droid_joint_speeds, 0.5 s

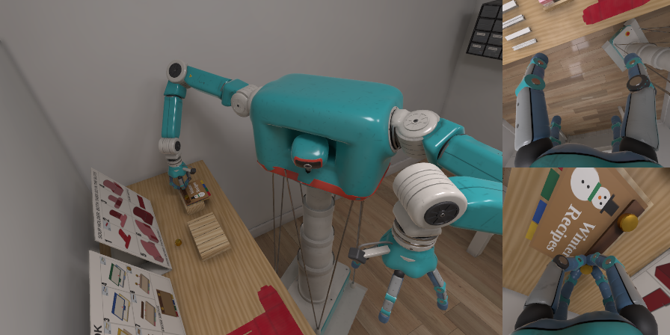R joints 4 107 -52 117 84 -40 58, 222 -547 74, 0 0 -100, 81 -59 0, 12, tips 0 -8 122, 7 0 122, 0 17 122, -17 0 122. L joints 65 73 -39 110 -82 109 -37, 409 335 355, 0 0 -100, 0 -100 0, 126, tips 0 73 123, 73 0 123, 0 -73 123, -73 0 123. Torso joints 545. Base. Camera 766 334 851, -61 -53 -59, -59 80 -11

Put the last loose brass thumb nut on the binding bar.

[0.08, -0.02, -0.04, -0.05, 0.05, -0.02, 2.18, 1.00, 0.000, 0.000, 0.000, 0.000, 0.000, 0.000, 0.000, 0.000, 0.000, 0.000, 0.000, 0.000, 0.00, 0.00, 0.00, 0.00, 0.00, 0.00, 0.00, 0.00, 0.000, 0.000, 0.000, 0.000, 0.000, 0.000, 0.000, 0.000, 0.000, 0.000, 0.000, 0.000, 0.000, 0.000, 0.000, 0.000]
